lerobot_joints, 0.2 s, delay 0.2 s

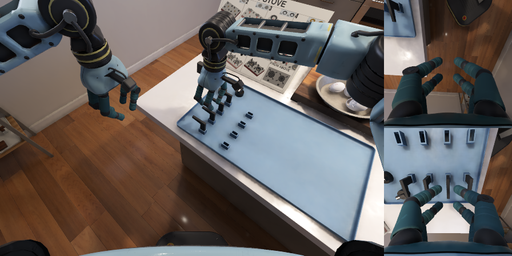R joints 100 18 -104 78 -78 82 97, 526 -58 104, 0 -1 -100, -77 64 0, 20, tips 19 -18 131, 19 18 131, -19 18 131, -19 -18 131. L joints 89 51 -72 115 -83 105 -151, 417 176 197, 0 -1 -100, -80 60 -1, 20, tips 19 18 131, 19 -18 131, -19 -18 131, -19 18 131. Torso joints 751. Base. Head 0 55. Camera 127 1 525, 57 0 -82, 0 -100 0
{"right_j1.pos": 100.4, "right_j2.pos": 18.2, "right_j3.pos": -104.4, "right_j4.pos": 77.7, "right_j5.pos": -78.2, "right_j6.pos": 81.6, "right_j7.pos": 97.1, "right_grip.pos": 18, "right_thumb_x.pos": 18.8, "right_thumb_y.pos": -18.5, "right_thumb_z.pos": 131.4, "right_index_x.pos": 18.6, "right_index_y.pos": 17.8, "right_index_z.pos": 130.7, "right_middle_x.pos": -18.6, "right_middle_y.pos": 18.1, "right_middle_z.pos": 131.3, "right_ring_x.pos": -18.6, "right_ring_y.pos": -18.0, "right_ring_z.pos": 130.7, "left_j1.pos": 89.3, "left_j2.pos": 50.6, "left_j3.pos": -71.7, "left_j4.pos": 115.0, "left_j5.pos": -82.8, "left_j6.pos": 105.5, "left_j7.pos": -151.5, "left_grip.pos": 18, "left_thumb_x.pos": 18.8, "left_thumb_y.pos": 18.3, "left_thumb_z.pos": 131.3, "left_index_x.pos": 18.6, "left_index_y.pos": -17.6, "left_index_z.pos": 131.0, "left_middle_x.pos": -18.6, "left_middle_y.pos": -18.2, "left_middle_z.pos": 131.0, "left_ring_x.pos": -18.6, "left_ring_y.pos": 18.3, "left_ring_z.pos": 131.3, "t1.pos": 750.8, "forward.pos": 0.0, "left.pos": 0.0, "turn_left.pos": 0.0, "pan.pos": 0.1, "tilt.pos": 55.0}

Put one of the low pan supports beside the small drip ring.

{"right_j1.pos": 99.8, "right_j2.pos": 18.3, "right_j3.pos": -104.8, "right_j4.pos": 77.7, "right_j5.pos": -78.6, "right_j6.pos": 80.8, "right_j7.pos": 97.0, "right_grip.pos": 18, "right_thumb_x.pos": 18.8, "right_thumb_y.pos": -18.4, "right_thumb_z.pos": 131.5, "right_index_x.pos": 18.6, "right_index_y.pos": 18.6, "right_index_z.pos": 131.0, "right_middle_x.pos": -18.6, "right_middle_y.pos": 18.0, "right_middle_z.pos": 131.4, "right_ring_x.pos": -18.6, "right_ring_y.pos": -18.4, "right_ring_z.pos": 130.8, "left_j1.pos": 89.3, "left_j2.pos": 50.6, "left_j3.pos": -71.7, "left_j4.pos": 115.0, "left_j5.pos": -82.8, "left_j6.pos": 105.5, "left_j7.pos": -151.5, "left_grip.pos": 18, "left_thumb_x.pos": 18.8, "left_thumb_y.pos": 18.3, "left_thumb_z.pos": 131.2, "left_index_x.pos": 18.6, "left_index_y.pos": -17.6, "left_index_z.pos": 131.1, "left_middle_x.pos": -18.6, "left_middle_y.pos": -18.1, "left_middle_z.pos": 131.0, "left_ring_x.pos": -18.6, "left_ring_y.pos": 18.5, "left_ring_z.pos": 131.2, "t1.pos": 750.8, "forward.pos": 0.0, "left.pos": 0.0, "turn_left.pos": 0.0, "pan.pos": 0.1, "tilt.pos": 55.0}
